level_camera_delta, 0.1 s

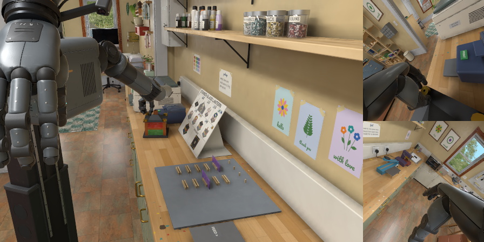R -161 129 334, -1 100 0, 19 0 -98, 96, tips 17 -13 122, 29 106 123, 6 107 125, -18 107 121. L -214 538 1740, 0 100 2, 82 1 -58, 26, tips 17 -25 123, 25 -68 124, 6 -68 124, -13 -41 66. Base. Camera 660, 0 32 95, 100 0 0

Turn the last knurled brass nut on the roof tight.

R500500499t500500500 L500500499500500500499t500500500i500500500m500501500r500500499
